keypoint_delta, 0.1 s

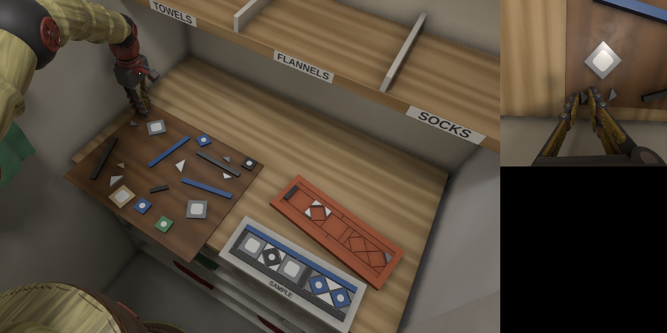R -314 814 770, 0 100 -1, -44 -1 -90, 20. Base. Camera 845, 3 83 56, 100 -3 0

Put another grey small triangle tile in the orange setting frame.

R500500500496499491505500509
